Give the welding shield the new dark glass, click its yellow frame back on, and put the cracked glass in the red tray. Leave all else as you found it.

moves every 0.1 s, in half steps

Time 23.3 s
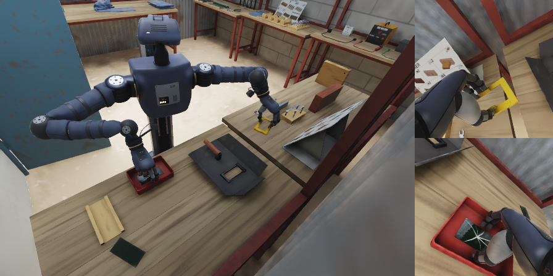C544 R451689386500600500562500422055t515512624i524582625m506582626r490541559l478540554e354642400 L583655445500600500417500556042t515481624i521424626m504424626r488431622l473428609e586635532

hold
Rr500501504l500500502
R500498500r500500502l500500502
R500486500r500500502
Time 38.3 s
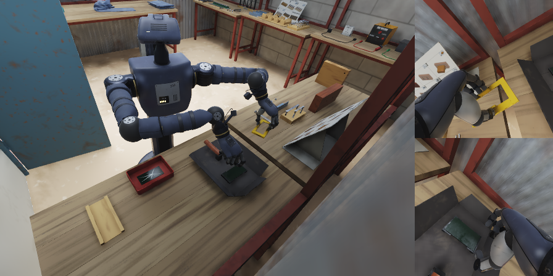C544 R536669393500600499573499432037t515511613i516583614m506543574r490540566l479539559e441630391 L580657440500600500420500559042t516481625i521424626m504424625r488431622l473428609e587636527

R406476504502484501500 L455516431500514500500t502469490i499519495
R402486504502486501500 L449518422501516498500
R403490507502486501500 L446518419501516498500
R402490509502486501500e405494483 L446518419498516499500t502468490i499520495m501513496
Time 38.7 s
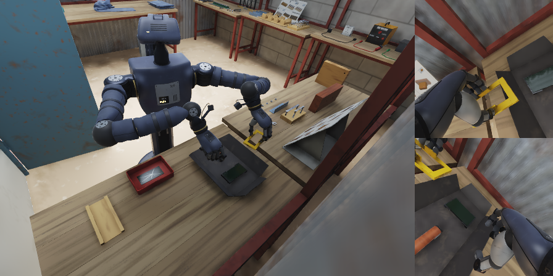C544 R517666394501600500580499439037t515511613i516583614m506543574r490540566l479539559e421630384 L570661424500600501426500567042t516481624i521424625m504424625r488431622l473428609e587640508

R407490507501486503500 L447520421498516499500
R417490506501488503500 L447520421500516500500e483510420
R431490505502490501500 L450526428499514502500e482508433
R451496503502492501500 L456536441497510501500
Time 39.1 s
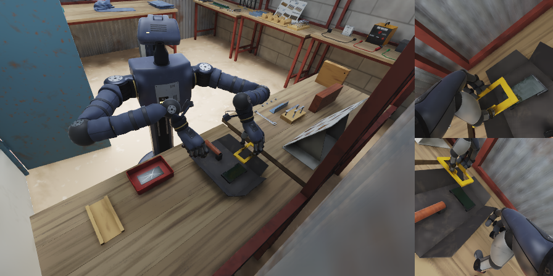C544 R497663395500600500585499448037t515511613i516583614m506543574r490540566l479539559e402629382 L557667406500600500435500576042t516481624i520424625m504424625r488431622l473428609e583643491

R473498502 L465540458498506499500
R489498503502498501500 L477534477t501467490
L487522490
hold
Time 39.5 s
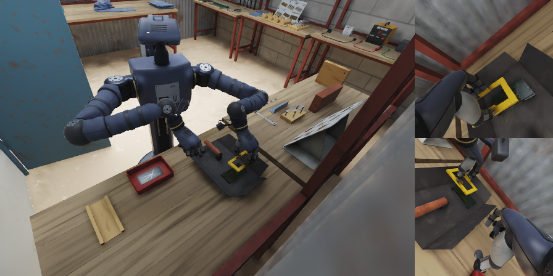C544 R495663396500600500586500449037t515511613i516583614m506543574r490540566l479539559e398629383 L552673401501600500437500577042t516481624i520424625m504424625r488431622l473428609e581647485

L500502500
hold
hold
L492508490501502505500
L485516479504502509500
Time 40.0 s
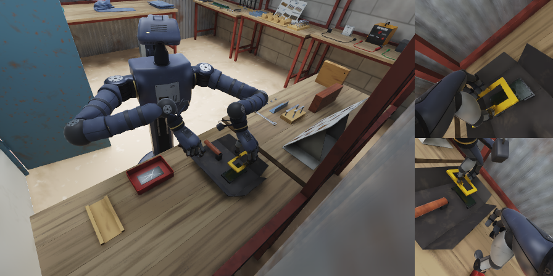C544 R495663396500600500586500449037t515511613i516583614m506543574r490540566l479539559e398629383 L552674400499600500437499578042t516481624i520424625m504424625r488431622l473428609e580647484

L481524470505502510500
L477528468504502512500
L484526476504502509500
L491522488
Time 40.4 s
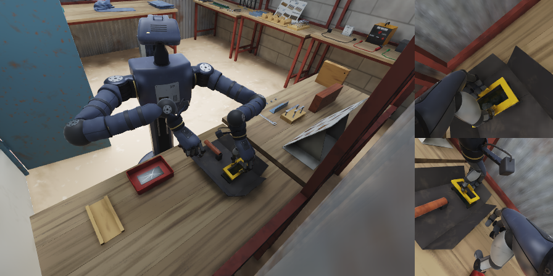C544 R495663396500600500586500449037t515511613i516583614m506543574r490540566l479539559e398629383 L547679394491600504439491578042t516481624i520424625m504424625r488431622l473428609e577650479

L496520495499500502500
L498516499
L498510499t500467490i501520495
L495504497
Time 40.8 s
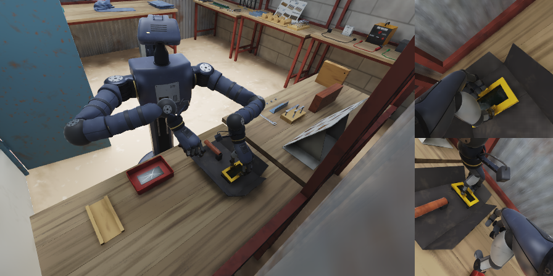C544 R495663396500600500586500449037t515511613i516583614m506543574r490540566l479539559e398629383 L547683393490599504439491578042t515481624i520424625m504424625r488431622l473428609e577652478

L493504496505500496500
L495504497507500492500
L496502500504502493500
L496502502t504467490i499519496
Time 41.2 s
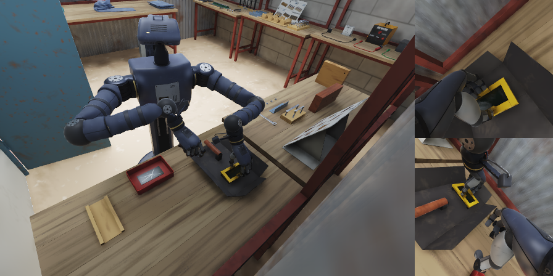C544 R495663396500600500586500449037t515511613i516583614m506543574r490540566l479539559e398629383 L546684393494600507439491578042t513481624i522425625m505423625r488431622l473428609e575652476

L497502505
L497502505500500500500
L496504507492500493500
L495508509486500489500e509502517
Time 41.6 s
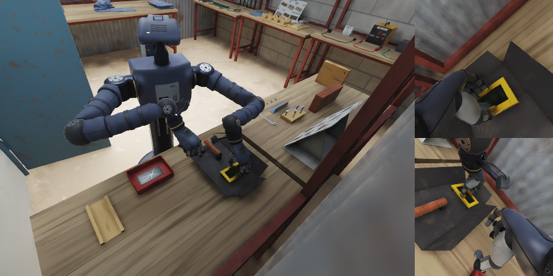C544 R495663396500600500586500449037t515511613i516583614m506543574r490540566l479539559e398629383 L545684393497600504439495579042t514481624i522424625m505424625r488431622l473428609e576652477

L496514507489500491500
L498518503
hold
hold
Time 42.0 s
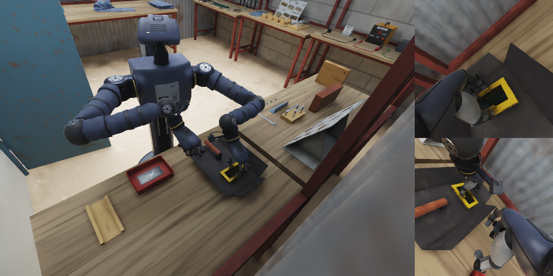C544 R495663396500600500586500449037t515511613i516583614m506543574r490540566l479539559e398629383 L545684394501600498438502579042t514480624i522424625m505423625r488431622l473428609e577652478

L502506501503498502500
L503496499505496503500
L507494497505496508500t504468490
L508492498504498512500
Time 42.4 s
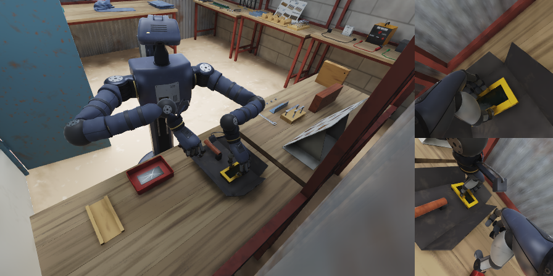C544 R495663396500600500586500449037t515511613i516583614m506543574r490540566l479539559e398629383 L545684393498600501437497577042t515481624i522424625m505423625r488431622l473428609e576652477

L507494500504500512500
L505498499504500509500
L500500496501500505500
L496502495
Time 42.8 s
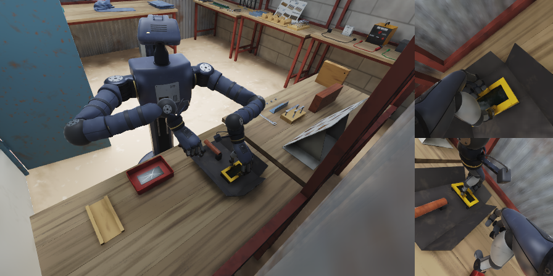C544 R495663396500600500586500449037t515511613i516583614m506543574r490540566l479539559e398629383 L546683393491599504437491577042t515481624i522424625m505423625r488431622l473428609e577652478

R500500500 L495504497505500496500
L497504498507500492500
L496502500
L496502502501500498500
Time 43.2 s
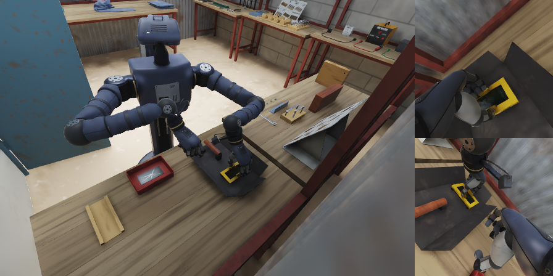C544 R495663396500600500586500449037t515511613i516583614m506543574r490540566l479539559e398629383 L545684393494600507437491577042t515481624i522424625m505423625r488431622l473428609e575651475

L497500505
hold
L499500502
hold
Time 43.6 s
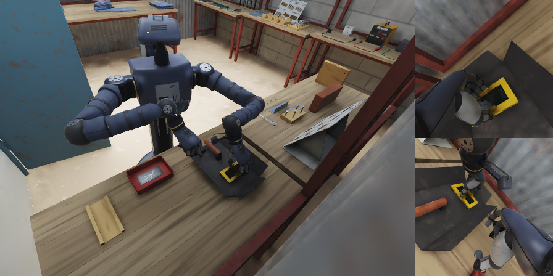C544 R495663396500600500586500449037t515511613i516583614m506543574r490540566l479539559e398629383 L545684393494600507437491577042t515481624i522424625m505423625r488431622l473428609e575651476

hold
L498500503498500499500
L498502503495500497500
L497504505491500492500
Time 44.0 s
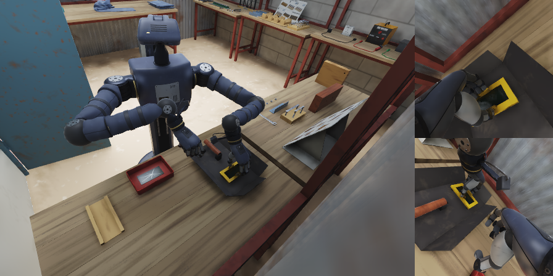C544 R495663396500600500586500449037t515511613i516583614m506543574r490540566l479539559e398629383 L545684393495600505437493577042t515481624i522424625m505423625r488431622l473428609e576652476

L496506507487498490500
L497510505492498493500
L499512502
L500510500
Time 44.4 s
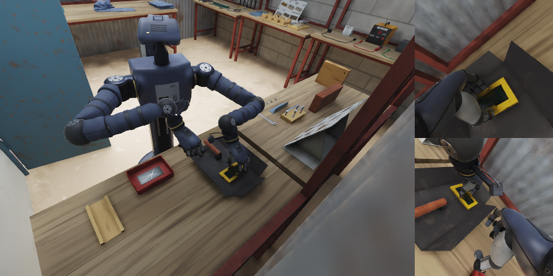C544 R495663396500600500586500449037t515511613i516583614m506543574r490540566l479539559e398629383 L544685394500600499436501577042t515481624i522424625m505423625r488431622l473428609e576653478

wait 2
L499504502
L499500502
L500496500
L500494500
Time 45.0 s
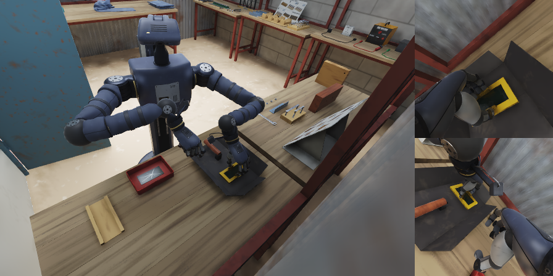C544 R495663396500600500586500449037t515511613i516583614m506543574r490540566l479539559e398629383 L544685394500600500436500577042t515481624i522424625m505423625r488431622l473428609e576653478

hold
Lt504467490i499520495
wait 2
L499498502t502483497i499510499m500507499
L499502502t499500500i500500501m500501500
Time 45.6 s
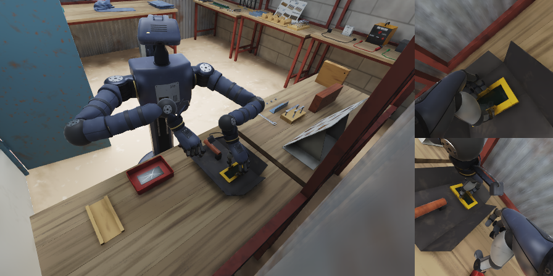C544 R495663396500600500586500449037t515511613i516583614m506543574r490540566l479539559e398629383 L544685394500600500436500577042t515481624i521424625m505423625r488431622l473428609e576653478

Lt500501500i500498500m500498500r500498500l500498500
L500500500500500500500t500502500i500497500m500497500r500497500l500497500
Lt500503500i500497500m500496500r500495500l500495500
Lt500509500i500493500m500493500r500488500l500488500
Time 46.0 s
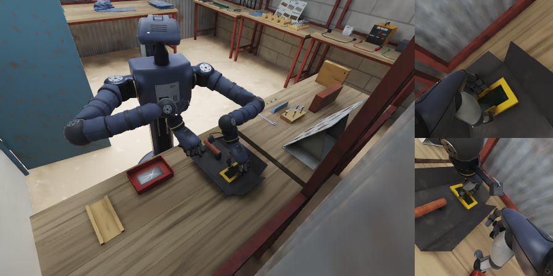C544 R495663396500600500586500449037t515511613i516583614m506543574r490540566l479539559e398629383 L544685394500600499436500577049t515484625i521421626m505420625r488428622l473425609e576653478

Lt500516500i500486500m500486500r500482500l500483499
Lt500512500i500490500m500490500
L499486502m500495500r500491500
L499470502t500501500l500498499
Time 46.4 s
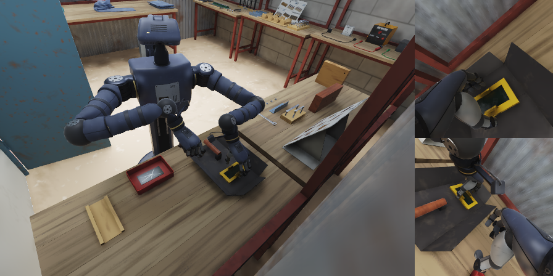C544 R495663396500600500586500449037t515511613i516583614m506543574r490540566l479539559e398629383 L544683394500600499436500577074t515498625i521409626m505409625r487410622l472408608e576653478

L502452504e505472496
L507440509t500499500
L518430520l501501501
L527426528
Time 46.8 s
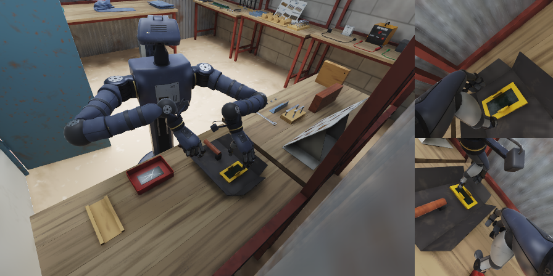C544 R495663396500600500586500449037t515511613i516583614m506543574r490540566l479539559e398629383 L547669397500600499436501577073t515497625i521409626m505409625r487409622l473408608e578646478

L530434532
L528448531l500499500
L522464522
L514476515
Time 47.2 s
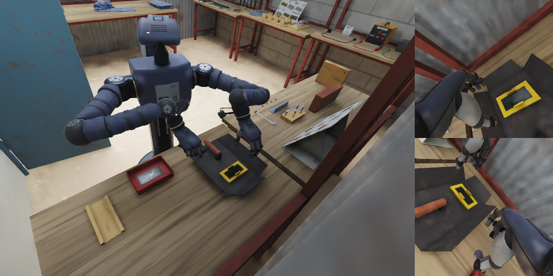C544 R495663396500600500586500449037t515511613i516583614m506543574r490540566l479539559e398629383 L552660403500600499436501577073t515497625i521409626m505409625r487409622l473408608e581641483

L507486509
hold
hold
hold
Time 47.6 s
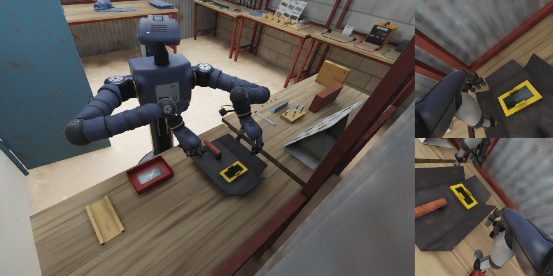C544 R495663396500600500586500449037t515511613i516583614m506543574r490540566l479539559e398629383 L553658404500600500436500577073t515497625i521409626m505409625r487409622l473408608e581641484

hold
hold
hold
hold
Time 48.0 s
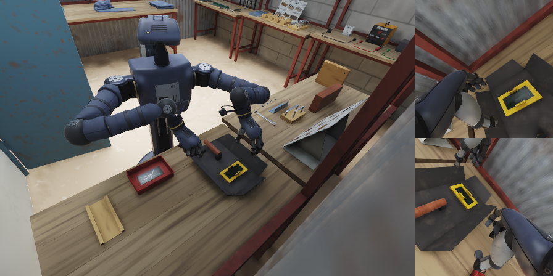C544 R495663396500600500586500449037t515511613i516583614m506543574r490540566l479539559e398629383 L553658404500600500436500577073t515497625i521409626m505409625r487409622l473408608e581641484

hold
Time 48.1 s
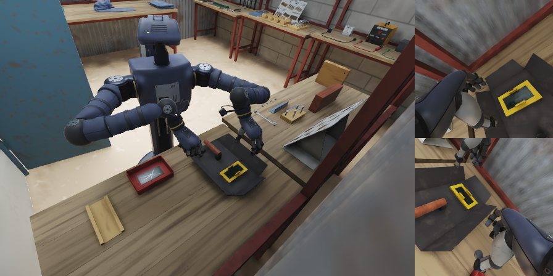C544 R495663396500600500586500449037t515511613i516583614m506543574r490540566l479539559e398629383 L553658404500600500436500577073t515497625i521409626m505409625r487409622l473408608e581641484

L500500500
hold
hold
hold
hold
hold
hold
hold
hold
hold
hold
hold
hold
hold
hold
hold
hold
hold
L500500500
done
